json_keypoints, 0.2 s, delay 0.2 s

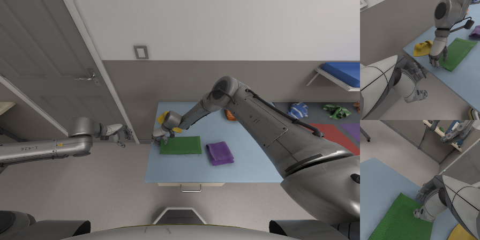R 552 126 794, -6 -12 -99, 0 99 -12, 28, tips 15 29 134, 25 73 135, 6 73 135, -11 74 131. L 486 293 928, -15 -17 -97, -94 33 8, 36, tips 14 -25 134, 25 -77 136, 6 -77 135, -11 -77 132. Base. Head 0 48. Camera 136 4 1498, 67 0 -75, 0 -100 0
{"right": {"points": [559.2, 140.5, 912.4, 552.2, 102.0, 796.5, 552.0, 150.0, 790.6], "thumb": [14.9, 28.6, 134.1], "index": [24.9, 72.8, 135.3], "middle": [6.5, 73.4, 135.1], "ring": [-11.5, 73.9, 131.4]}, "left": {"points": [503.8, 313.6, 1044.8, 459.9, 302.6, 930.3, 512.1, 284.0, 925.5], "thumb": [14.3, -24.8, 134.2], "index": [24.7, -76.7, 135.5], "middle": [6.4, -76.7, 134.9], "ring": [-11.5, -77.3, 131.6]}, "base": [0.0, 0.0, 0.000], "head": [-0.001, 0.837]}

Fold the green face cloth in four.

{"right": {"points": [557.8, 140.4, 908.9, 551.8, 101.8, 792.9, 551.6, 149.9, 787.0], "thumb": [14.6, 28.4, 134.1], "index": [24.8, 72.8, 135.3], "middle": [6.4, 73.5, 135.0]}, "left": {"points": [503.3, 313.6, 1045.3, 459.5, 302.8, 930.7, 511.7, 284.2, 926.0], "thumb": [14.5, -25.1, 134.1], "index": [24.7, -76.8, 135.5]}, "base": [0.0, -0.1, 0.000]}
